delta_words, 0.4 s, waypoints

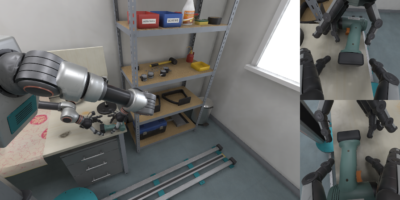R -260 769 703, -61 77 -19, -30 0 95, 80, tips 0 -50 145, 23 98 134, 0 48 147, -23 98 134. L -332 763 683, 67 71 23, 33 0 -94, 100, tips 0 60 145, 23 -99 133, 0 -58 147, -23 -98 133. Base. Camera 798, 2 60 80, 100 -3 0

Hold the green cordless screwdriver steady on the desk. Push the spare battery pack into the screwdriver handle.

R right 2 up 36 away 1 tipaway 0 open 1t500500500i500505496m500500500r500505496 L left 3 up 37 open 1t500500500i500498498m500500500r500496496 B500500500
